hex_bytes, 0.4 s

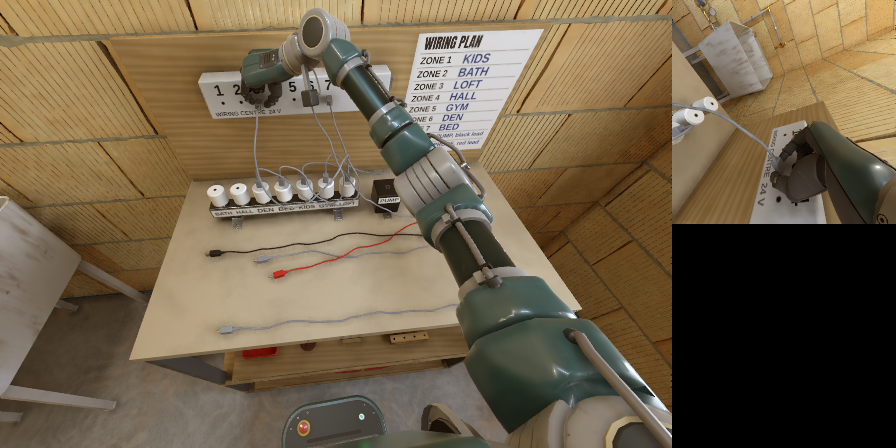R -178 296 592, -30 83 47, -95 -26 -15, 9, tips 18 31 124, 16 65 126, 7 45 64, -10 42 57, -22 41 52. Base. Head -9 52. Camera 584, 0 79 61, 100 0 0

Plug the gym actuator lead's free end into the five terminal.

80B8027EF800800800E487ED7F58007F57F28007F78018278027F683C7FB80181B800800800800800
